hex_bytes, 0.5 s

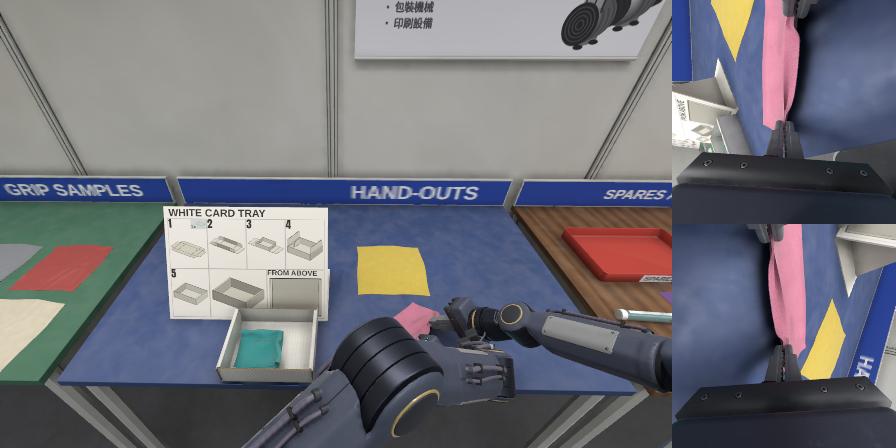R 252 682 480, -50 70 51, -49 -71 50, 2. L 153 683 384, -50 70 51, 49 72 -50, 3. Base. Camera 1512, 0 61 80, 100 0 0

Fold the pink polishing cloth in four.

7F878D7E67957F67F5FFF80086E7F486B80A7F4FFF800800800
